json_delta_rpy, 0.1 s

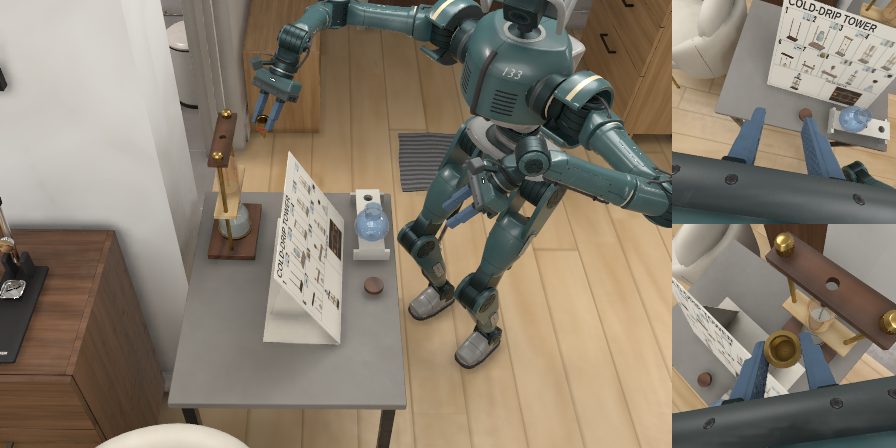R 614 -265 396, 56 15 -81, 26 -97 0, 33. L 477 248 424, 53 -37 -77, -57 -82 0, 39. Base. Camera 1264 866 1450, -41 -53 -74, -80 60 2

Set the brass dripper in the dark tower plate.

{"right": {"position": {"x": 18.9, "y": -10.9, "z": 6.1}, "rotation": {"roll": -0.4, "pitch": 0.0, "yaw": -2.4}, "grip": 0.00}}
